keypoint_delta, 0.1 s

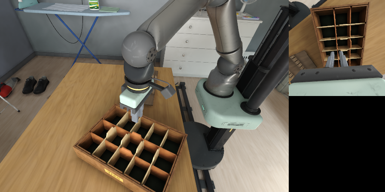R -5 367 315, 0 100 0, -46 0 -89, 16. Camera 547, 3 67 75, 100 -5 0

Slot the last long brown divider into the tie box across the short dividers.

done
